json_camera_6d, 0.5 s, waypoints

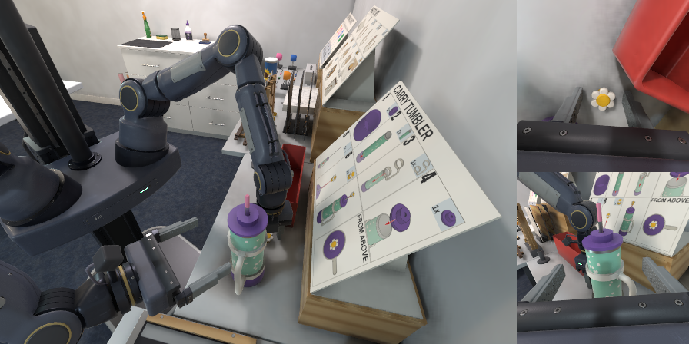R -95 134 432, 77 -27 57, 62 52 -59, 110. L 26 183 672, -3 76 65, 99 -7 12, 56. Base. Camera 1388, 3 -77 -64
{"right": {"position": [-0.095, 0.134, 0.432], "rotation": [0.137, -0.809, -0.572, 0.621, 0.520, -0.586], "gripper": 0.110}, "left": {"position": [0.026, 0.183, 0.672], "rotation": [-0.136, -0.642, 0.754, 0.990, -0.066, 0.122], "gripper": 0.056}, "base": [0.000, 0.000, 0.000]}

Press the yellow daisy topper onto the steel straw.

{"right": {"position": [-0.095, 0.134, 0.432], "rotation": [0.137, -0.809, -0.572, 0.621, 0.520, -0.586], "gripper": 0.110}, "left": {"position": [0.026, 0.182, 0.672], "rotation": [-0.136, -0.642, 0.754, 0.990, -0.065, 0.123], "gripper": 0.000}, "base": [0.000, 0.000, 0.000]}
